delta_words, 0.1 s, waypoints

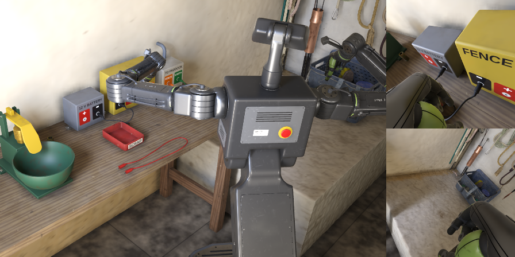R 619 861 1781, -17 98 3, 17 0 99, 15, tips 15 26 124, 15 69 125, 6 43 74, -10 40 66, -21 39 60. L -175 1058 1833, 8 96 25, 96 -14 24, 16, tips 15 -25 125, 15 -68 125, 6 -43 74, -10 -40 66, -21 -39 59. Base. Camera 1181, 4 55 84, 100 -8 0

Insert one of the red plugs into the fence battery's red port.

R left 3 up 1 near 1 tipaway 0 close 1t500500500i500501500m500500500r500500500l501500500 L left 2 down 1 near 1 tipaway 0 close 1t500500499i500500500m500500500r500500501l500500500 B472568532
